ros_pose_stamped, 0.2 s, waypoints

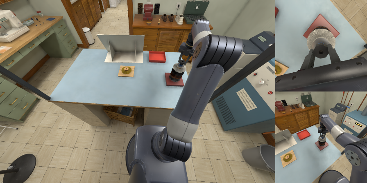R 599 -136 1051, 0 0 -100, -52 -86 0, 38. Base. Head 4 56. Camera 12 158 1492, 56 4 -83, 7 -100 0
pose: {position: {x: 0.5987, y: -0.1363, z: 1.0506}, orientation: {x: -0.963, y: 0.269, z: 0.000, w: 0.002}}
gripper: {position: 0.0379}
base: {forward: 0.0000, left: 0.0000, turn_left: 0.000}
head: {pan: 0.068, tilt: 0.978}

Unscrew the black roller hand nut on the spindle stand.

pose: {position: {x: 0.5989, y: -0.1370, z: 1.0498}, orientation: {x: -0.963, y: 0.269, z: 0.000, w: 0.002}}
gripper: {position: 0.0529}
base: {forward: 0.0001, left: 0.0000, turn_left: 0.000}
head: {pan: 0.067, tilt: 0.976}
